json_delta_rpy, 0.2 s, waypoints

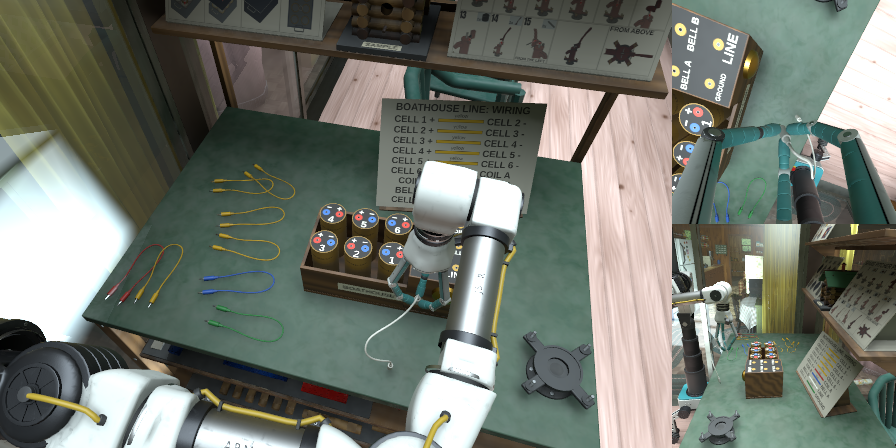R 349 -606 240, -1 1 -100, -98 21 1, 8, tips 0 -11 199, 9 5 199, -9 6 199. Base. Camera -80 -557 992, 60 14 -78, 19 -98 -3

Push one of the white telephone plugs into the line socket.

{"arm": {"position": {"x": 103.6, "y": -61.4, "z": -30.0}, "rotation": {"roll": 2.6, "pitch": 13.6, "yaw": 0.3}, "grip": 0.00, "thumb": {"thumb_x": 0.0, "thumb_y": 1.2, "thumb_z": -0.5}, "index": {"index_x": -10.6, "index_y": -1.9, "index_z": -3.9}, "middle": {"middle_x": 11.8, "middle_y": -2.4, "middle_z": -4.0}}, "base": {"forward": -0.1, "left": 0.2, "turn_left": 0.0}}
